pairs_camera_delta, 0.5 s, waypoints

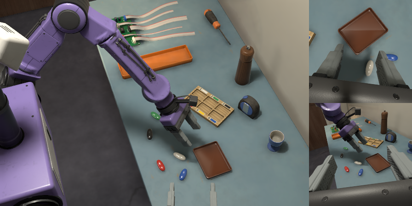R 98 224 1197, 7 -68 73, 99 -1 -10, 94. L 115 100 1462, 54 68 50, -44 73 -52, 61. Camera 2124, -3 -61 -79

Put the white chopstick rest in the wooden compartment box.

R: position x=+0 y=+0 z=+0 | L: position x=-33 y=+45 z=+20 rotation rx=+6.8 ry=-7.7 rz=+12.8
